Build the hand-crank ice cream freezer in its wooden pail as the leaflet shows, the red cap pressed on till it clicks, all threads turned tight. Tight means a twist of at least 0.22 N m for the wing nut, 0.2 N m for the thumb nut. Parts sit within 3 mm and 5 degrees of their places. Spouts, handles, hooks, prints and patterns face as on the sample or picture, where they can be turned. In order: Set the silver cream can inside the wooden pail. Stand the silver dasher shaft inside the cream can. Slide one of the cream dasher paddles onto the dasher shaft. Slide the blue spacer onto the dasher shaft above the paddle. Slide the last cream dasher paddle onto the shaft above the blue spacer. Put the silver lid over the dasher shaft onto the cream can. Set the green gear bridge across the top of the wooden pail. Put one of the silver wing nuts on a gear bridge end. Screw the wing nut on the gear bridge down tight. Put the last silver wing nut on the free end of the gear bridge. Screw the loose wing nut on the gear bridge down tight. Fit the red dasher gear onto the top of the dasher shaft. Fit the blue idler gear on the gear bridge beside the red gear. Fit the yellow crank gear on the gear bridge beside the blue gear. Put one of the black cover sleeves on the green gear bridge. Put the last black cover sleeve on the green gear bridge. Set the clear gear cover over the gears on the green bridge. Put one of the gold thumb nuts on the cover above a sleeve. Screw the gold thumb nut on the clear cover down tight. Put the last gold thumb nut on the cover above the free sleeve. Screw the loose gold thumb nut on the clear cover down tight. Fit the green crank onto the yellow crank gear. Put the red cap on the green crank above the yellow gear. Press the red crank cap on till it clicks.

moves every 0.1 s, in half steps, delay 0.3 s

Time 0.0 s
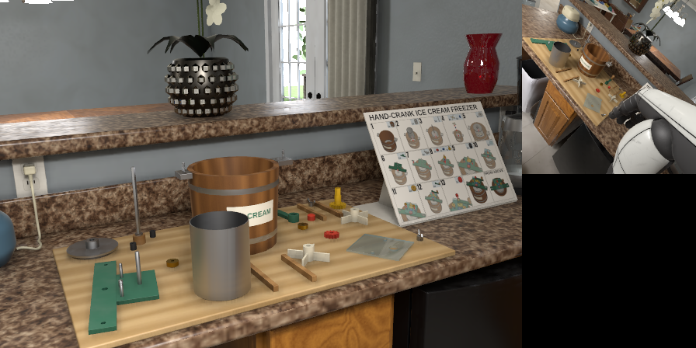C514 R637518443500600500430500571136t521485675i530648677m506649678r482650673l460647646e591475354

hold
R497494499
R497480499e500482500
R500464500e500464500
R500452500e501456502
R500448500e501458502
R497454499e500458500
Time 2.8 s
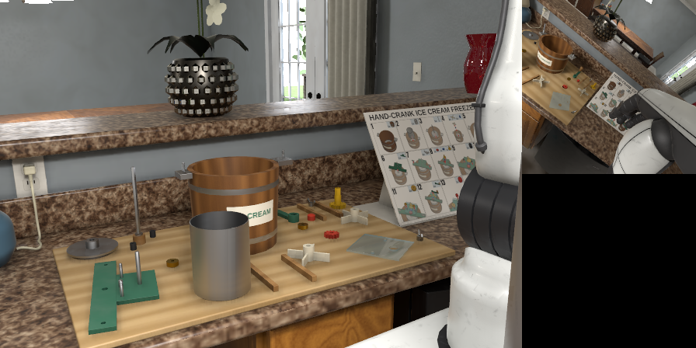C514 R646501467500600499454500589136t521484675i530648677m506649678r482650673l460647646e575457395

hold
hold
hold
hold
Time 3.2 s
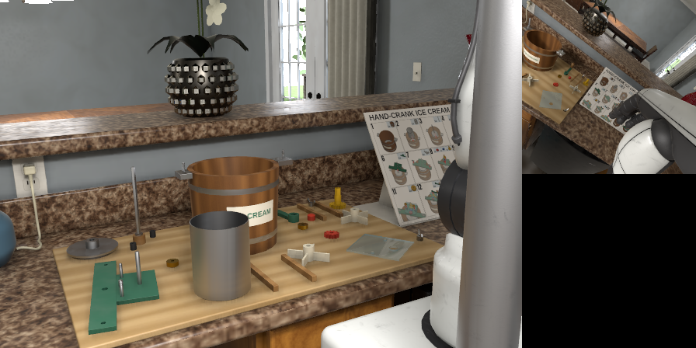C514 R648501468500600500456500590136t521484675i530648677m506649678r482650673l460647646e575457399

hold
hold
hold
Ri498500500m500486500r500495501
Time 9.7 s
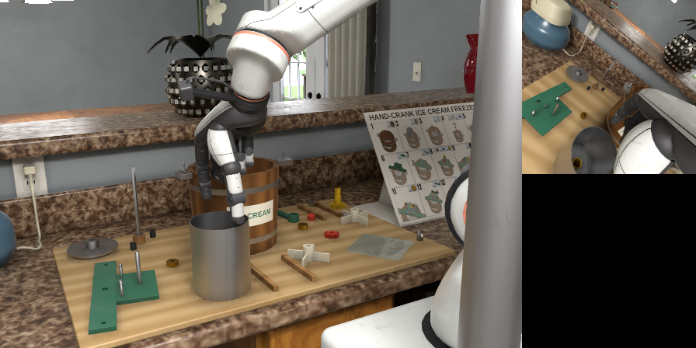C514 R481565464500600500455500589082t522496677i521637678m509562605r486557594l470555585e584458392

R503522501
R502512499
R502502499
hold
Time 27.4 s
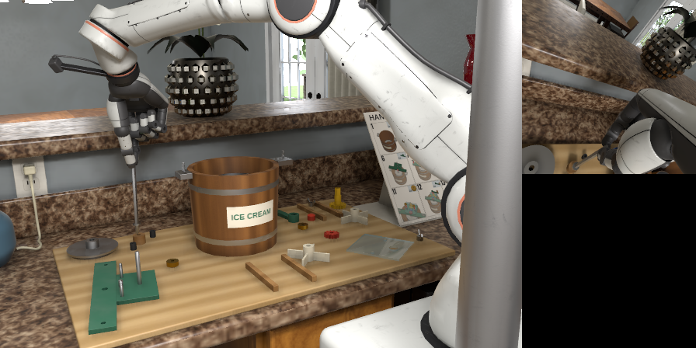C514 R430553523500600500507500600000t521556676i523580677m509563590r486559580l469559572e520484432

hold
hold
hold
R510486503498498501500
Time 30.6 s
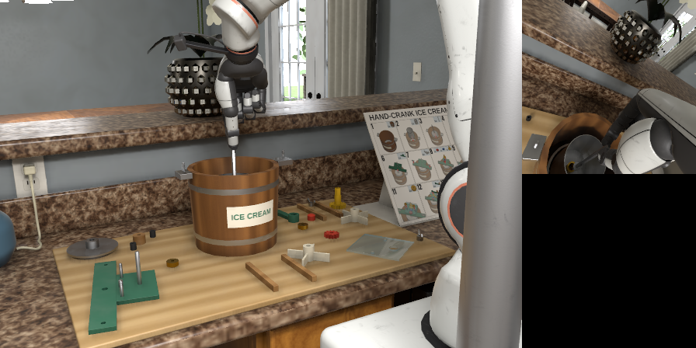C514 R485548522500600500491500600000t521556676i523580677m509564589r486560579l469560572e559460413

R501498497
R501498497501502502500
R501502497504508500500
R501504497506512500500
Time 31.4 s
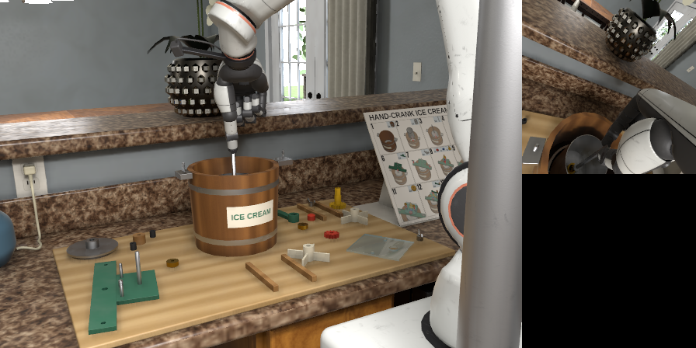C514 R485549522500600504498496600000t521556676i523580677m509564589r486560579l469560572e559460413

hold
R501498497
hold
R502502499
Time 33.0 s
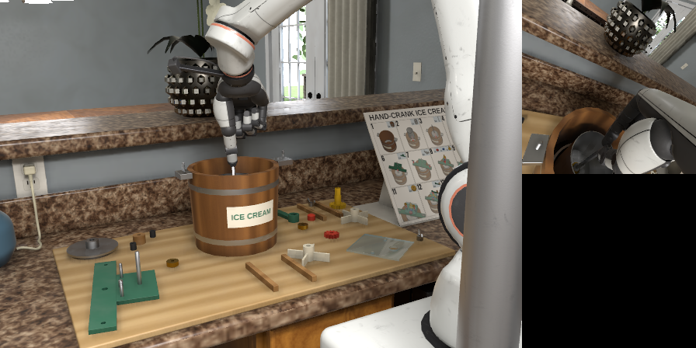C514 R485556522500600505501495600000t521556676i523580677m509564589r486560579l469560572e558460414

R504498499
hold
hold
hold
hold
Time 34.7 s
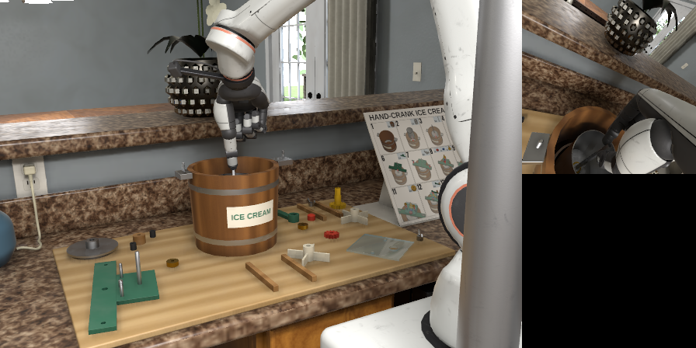C514 R485557522500600505501495600006t521548676i523587678m509563592r486559581l469558574e557460414

Rt501497501m500500503r500499506
Rr500500503l501500502
Rm499500503r500500503l501500502
Rm499500503l501500502
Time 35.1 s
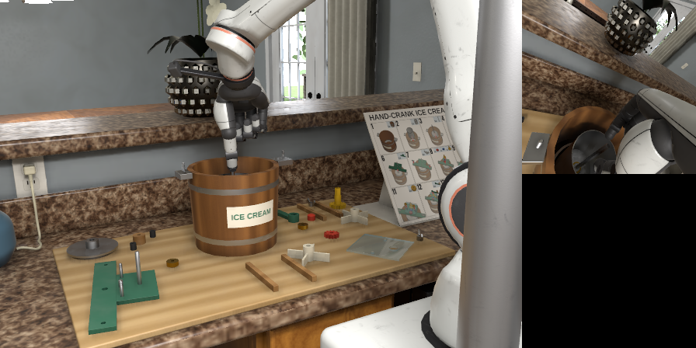C514 R485557522500600505501495600021t521536676i522597678m509561599r486557591l469556580e557460414

Rm500500503l500500503
Rm500500503
Rm500501503l500500502
R502496499
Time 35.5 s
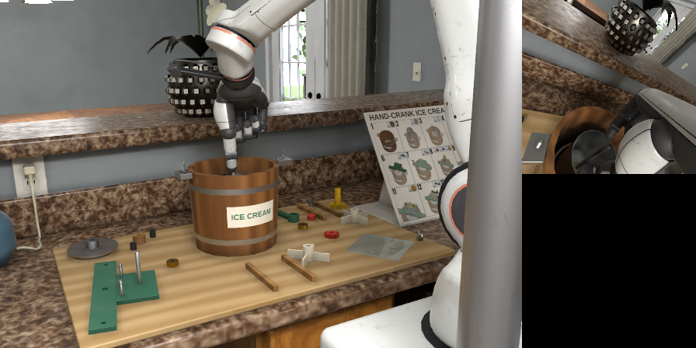C514 R485557522500600505501495600023t522535677i522598678m509561603r486557594l470556583e557460414

hold
hold
hold
R501486497
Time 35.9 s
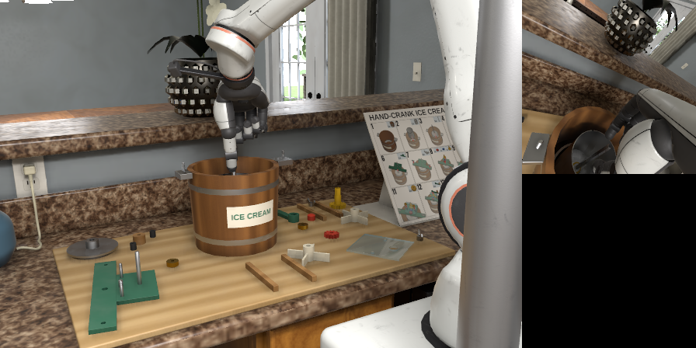C514 R485557522500600505501495600023t522535677i522598678m509561605r486557594l470556584e557460414

R504472499
R510456503497498499500
R521450511494494496500
R545466528488488490500
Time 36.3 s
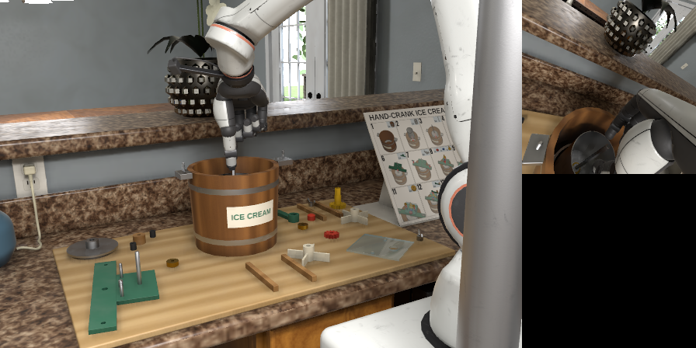C514 R485554522500600506501495600023t522535677i522598678m509562605r486557594l470556584e558460414

R568490542482484486500
R582504552478482483500
R587508552480482482500
R592512550482486481500
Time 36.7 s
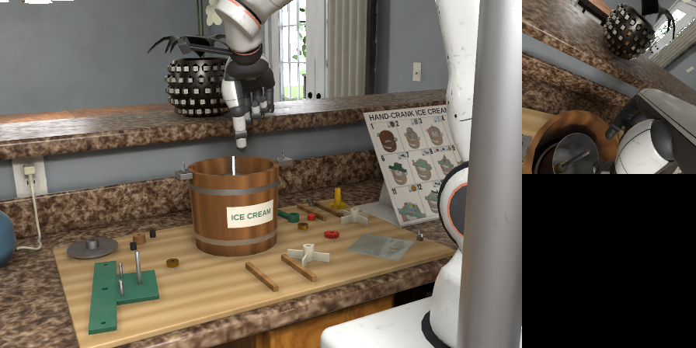C514 R496548528508600495491506599023t522535677i522598678m509562605r486557594l470556584e559460416

R593522546486490482500
R590538534491498488500
R588556522498508494500
R582568513505516502500
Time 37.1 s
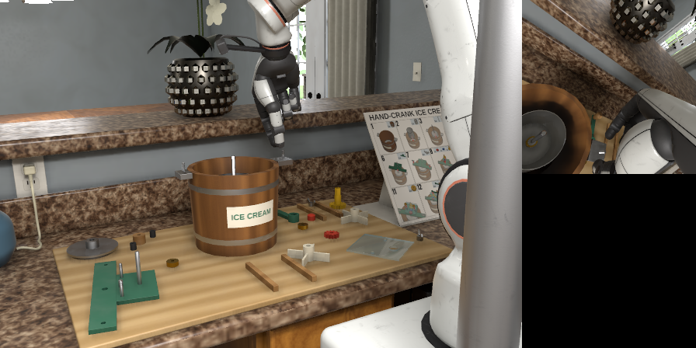C514 R516552539522596483483521596023t522535677i522598678m509562605r486557594l470556584e558463426

R579572510511522511500
R582570513516526513500
R584568517518526514500
R583564522518526514500
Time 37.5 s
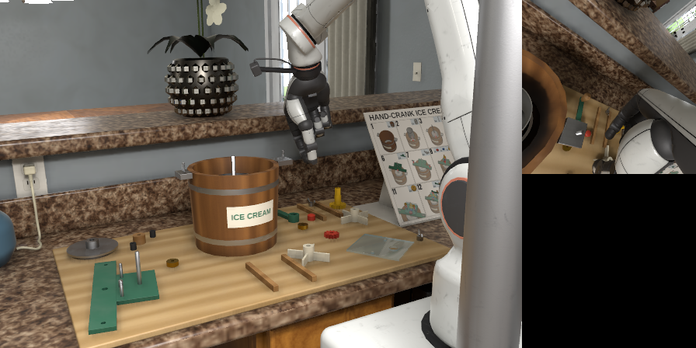C514 R532565542517597483493519598023t522535677i522598678m509562605r486557594l470556584e562463428

R582560524520526512500
R575558523519522510500
R560554517516518507500
R533540509510512503500
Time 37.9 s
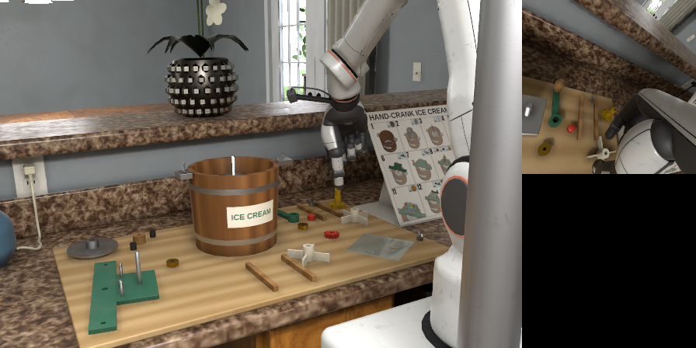C514 R550579548504600492511507599023t522535677i522598678m509562605r486557594l470556584e567463430

R511528502506506500500
R501514497
hold
hold
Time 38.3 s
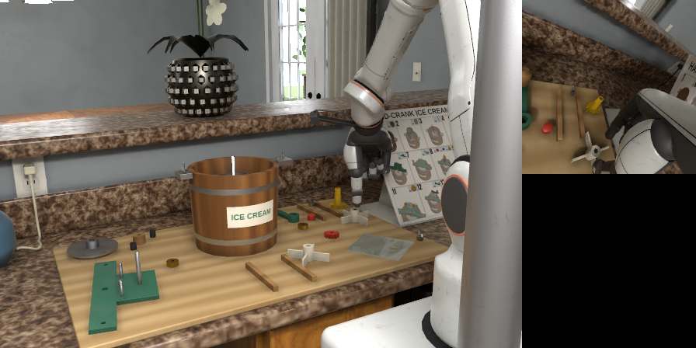C514 R558590551500600499521501598023t522535677i522598678m509562605r486557594l470556585e568465434

hold
hold
hold
hold
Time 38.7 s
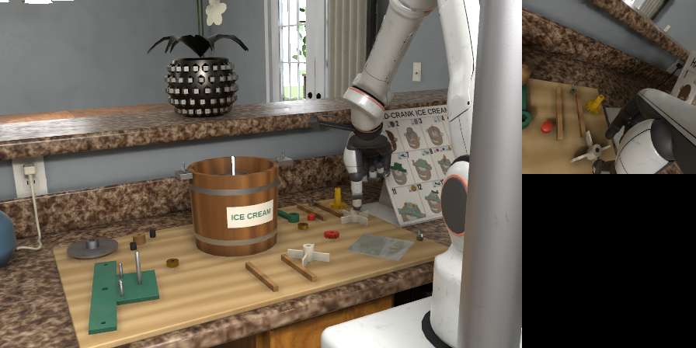C514 R558590550500600500521500598023t522535677i522598678m509562605r486557594l470556585e568465434

R499498498
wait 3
R498506501
R496512501
R494522500
R496526500501500502500
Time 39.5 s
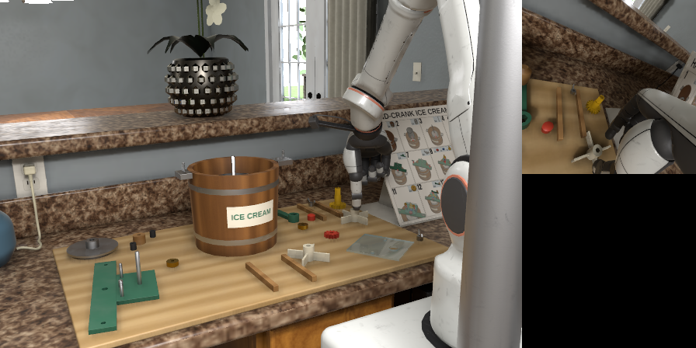C514 R558590551500600500521500598023t522535677i522598678m509562605r486557594l470556585e568465434

R499522498
R502514499
R502506499
R501502497
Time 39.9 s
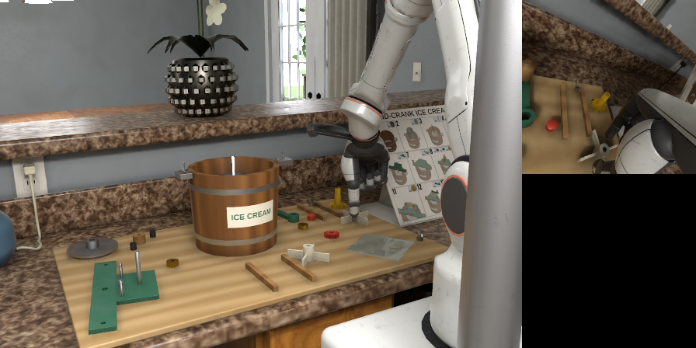C514 R556596551500600500521500598023t522535677i522598678m509562605r486557594l470556585e567467437

hold
hold
Rt500504500
Rt500506500i500497501
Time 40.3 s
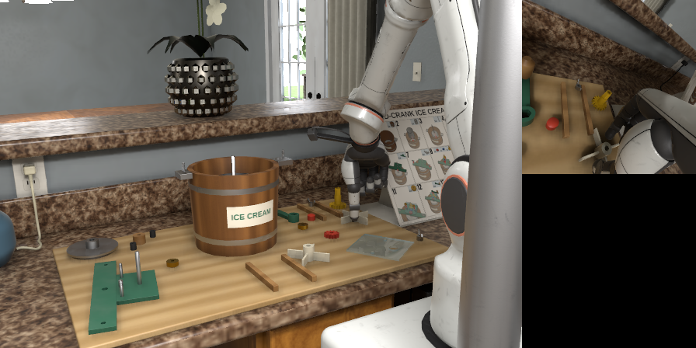C514 R557597551499600500521500598023t522535677i522598678m509562605r486557594l470556585e567467438

Rt500506500
Rt500506500i500496500
Rt500505500i500493500
Rt500505500
Rt499505500i500494500
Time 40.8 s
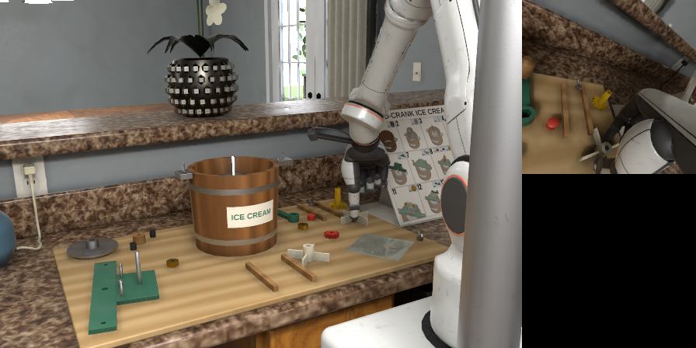C514 R557597551500600500521500598015t522542677i522595679m509562605r486557594l470556585e567467438

Rt499505500i500493500
Rt499505500i500493500
Rt500503499i500496499
Rt501508497i501493497m500500497r500500498l501500498
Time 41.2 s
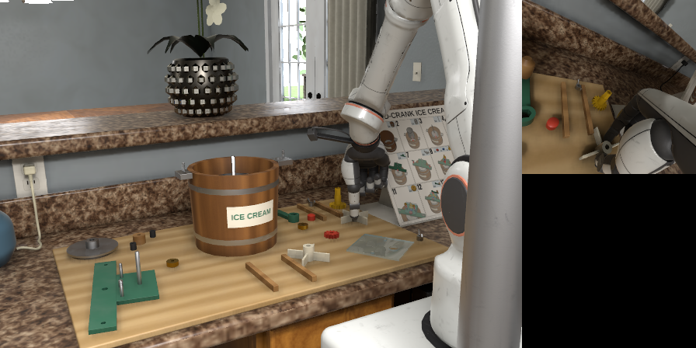C514 R557597551500600500521500598006t521548677i522588679m509562605r486557594l470556585e567467438

Rt501513496i502489496m500499495r500500496l501501496
Rt501514496i502488496m500499495r500500496
Ri502487496m500500495r500500496l501501496
Rm500500495r500500496l501501497
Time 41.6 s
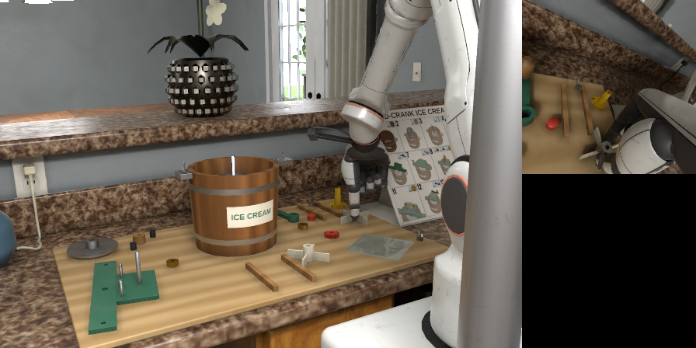C514 R557597551500600500521500598004t522549677i522586678m509562604r486557593l470556583e567467438

Rr500500496l500501497
Rm500500496r500501496l500500497
R501496497m500500496r500501496l500501497
R501484497
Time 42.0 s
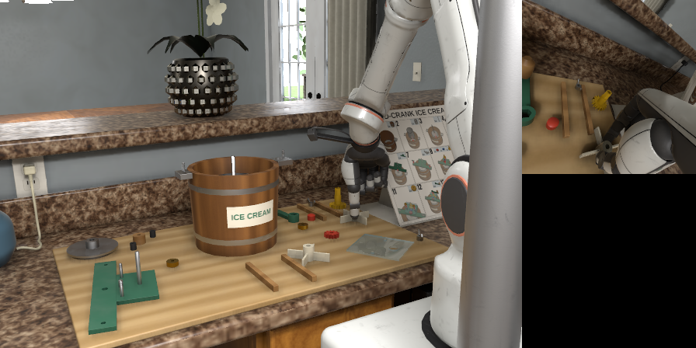C514 R557597551500600500521500598003t522549677i522586678m509562598r486557587l470557578e567467438

R499470496m500500496r499501496l500501497
R485450489503502497500
R467436476506506493500m500501497r499501498l500501498
R446432461509510490500m500502498r500502499
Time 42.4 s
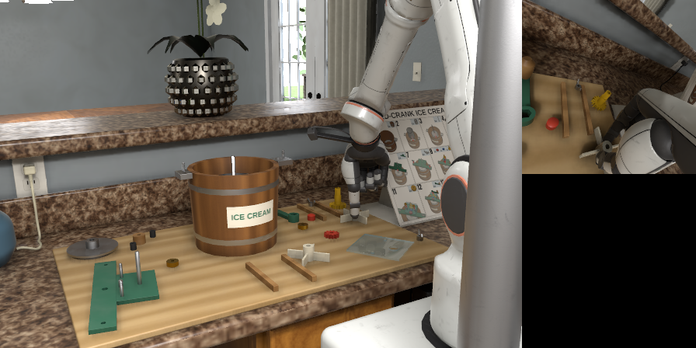C514 R556594551500600500521500598003t522549677i522586678m509562593r486558583l470559575e567466436

R432434451511512489500
R425432445510512488500
R428430446508512488500m500500499r499502499
R433428449508510488500
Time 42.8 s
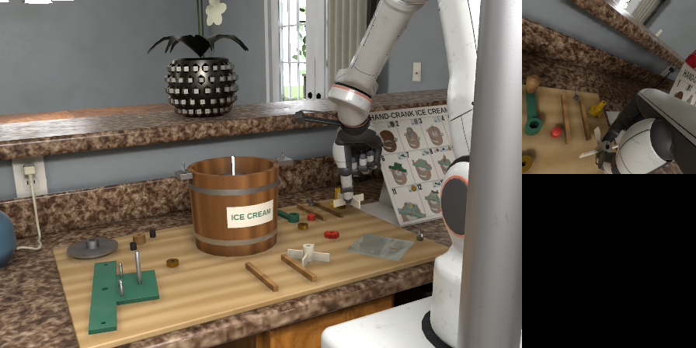C514 R548582545505600505526493596004t522549677i522586678m509564590r486559580l469560573e565462424

R438422451508510488500
R442416456507508491500
R444416461503504492500
R439418470
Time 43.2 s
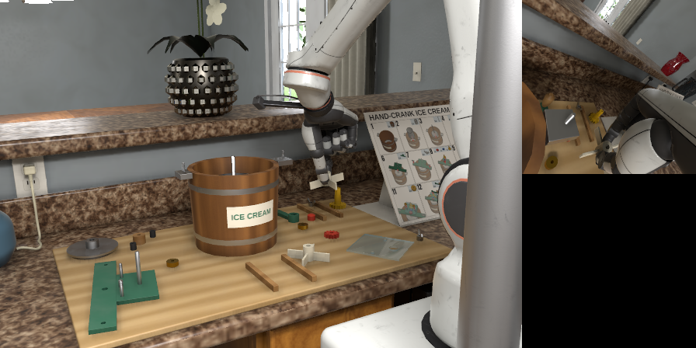C514 R532563533516598515534481592004t522549677i522586678m509564589r485561580l469560573e564459413

R430424475498498501500
R418442482493492509500
R407462487488488513500
R401480489484484515500
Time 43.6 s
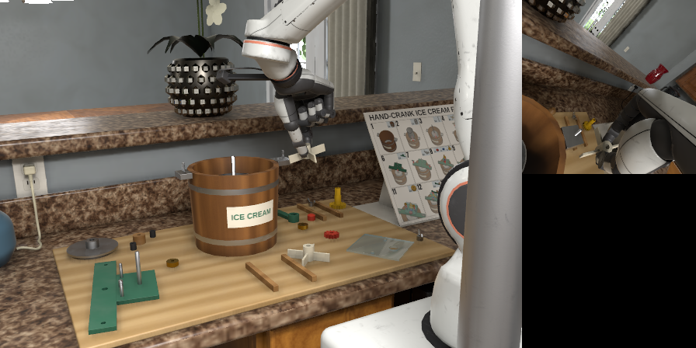C514 R518546527519597517534477591004t522549677i522586678m509564589r485561580l469560573e564459409

R401492487483482517500
R410500488481484518500
R425506490483486517500
R453516495490490512500
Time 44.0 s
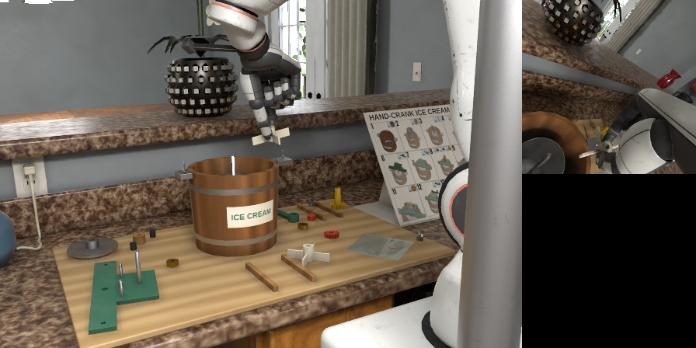C514 R496541523508599508526490596004t522549677i522586678m509564589r485561580l469560573e559460412

R481520496496494506500
R496514500
hold
R504498499
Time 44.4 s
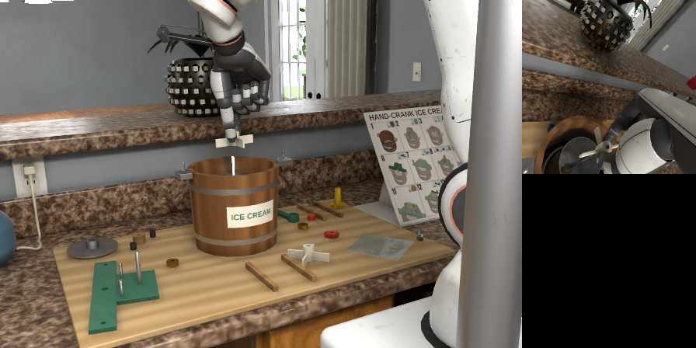C514 R484544522501600500519500598004t522549677i522586678m509564589r485561580l469560573e555461416

R504498499501500502500
hold
hold
R504498499501496502500
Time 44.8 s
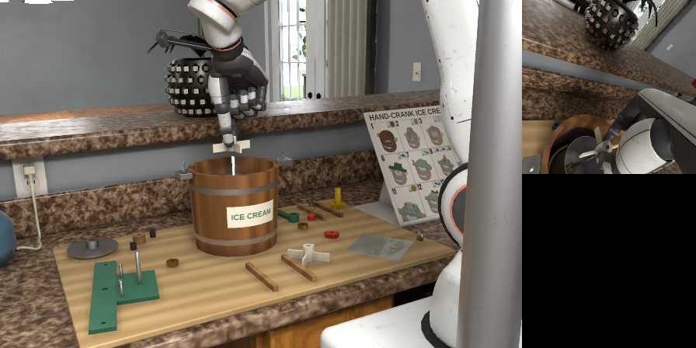C514 R484545522500600500519500598004t522549677i522586678m509564589r485561580l469560573e555461416

R504500499501490502500
R506504498500488500500
R504506499502490499500
R504502499503494501500
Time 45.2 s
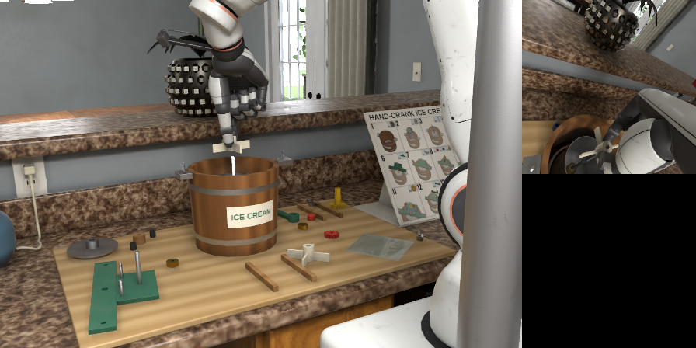C514 R484545522499600500515500599004t522549677i522586678m509564589r485561580l469560573e556461415

hold
hold
R502500499
hold
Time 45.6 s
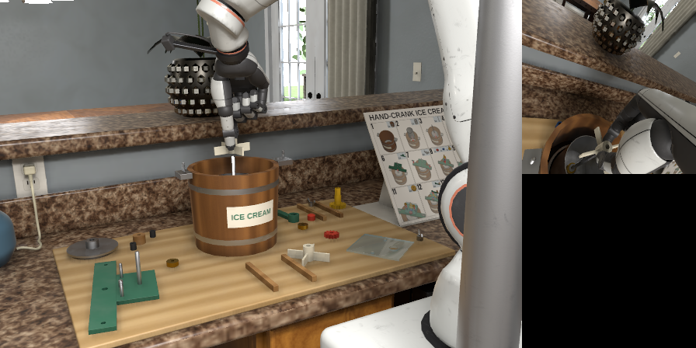C514 R485546522500600501510499599004t522549677i522586678m509564589r485561580l469560573e557460414

R502502499499500498500
R502506499
R502508499
R502508499
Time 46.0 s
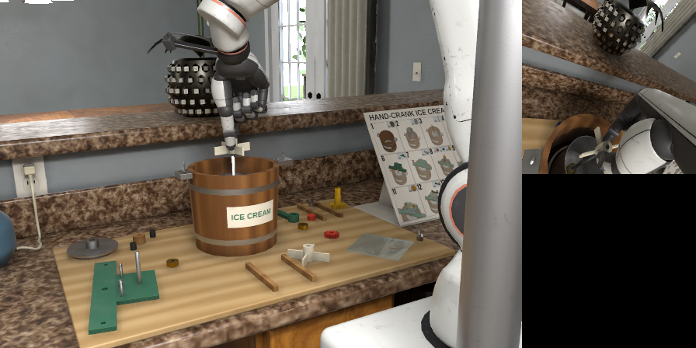C514 R485547522500600501510499599004t522549677i522586678m509564589r485561580l469560573e557460415

R502508499
R504510499
hold
hold
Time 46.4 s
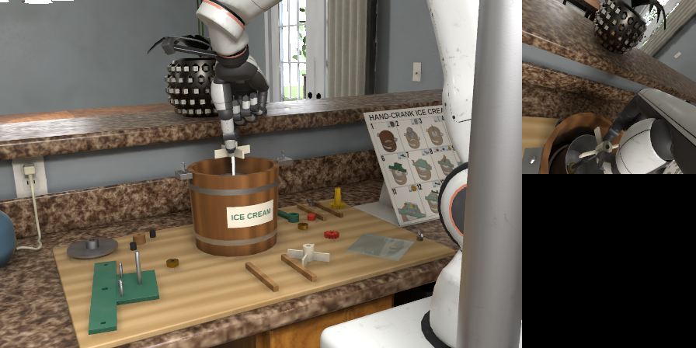C514 R485549522500600501510499599004t522549677i522586678m509564589r485561580l469560573e556461415

hold
hold
hold
hold
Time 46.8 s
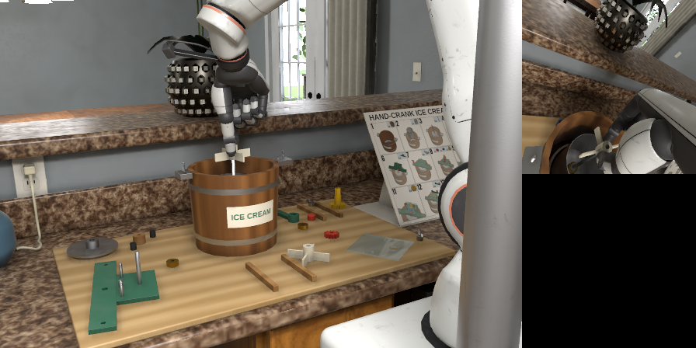C514 R485550522500600501510499599004t522549677i522586678m509564589r485561580l469560573e556461415

hold
R504508499
R504520499
R504532499
R502536499
R502544499
R502546499
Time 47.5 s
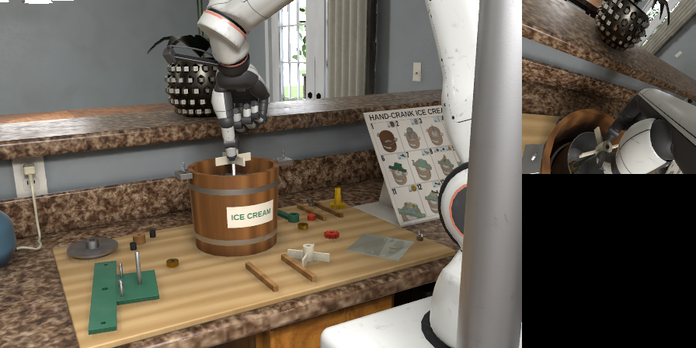C514 R485554522500600501510499599004t522549677i522586678m509564589r485561580l469560573e556461416

R504550499
R504548499
R502538499
R502528499
